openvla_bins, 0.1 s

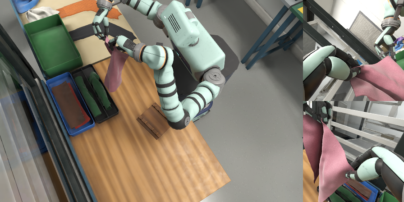R -196 -267 976, 19 83 52, -65 50 -57, 0, tips 13 33 105, 18 42 105, 4 42 106. L -138 -198 860, -61 7 79, 65 60 46, 0, tips 14 -38 103, 20 -44 105, 4 -41 104. Base. Camera 1938, 8 -40 -91

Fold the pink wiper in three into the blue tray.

122 128 127 130 123 135 0 128 128 128 128 128 128 128 128 128 124 131 130 129 125 121 0 128 128 128 128 128 128 128 128 128 128 128 128
